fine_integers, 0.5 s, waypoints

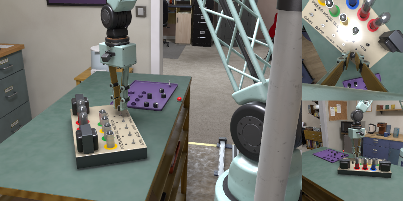R 644 -237 101, 0 0 -100, 99 -13 0, 21. Base. Camera -98 750 595, 48 -80 -37, -86 -52 -1
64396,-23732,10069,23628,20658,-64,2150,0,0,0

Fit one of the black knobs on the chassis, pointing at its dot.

64377,-23721,9406,23716,20531,-48,0,1,-7,0
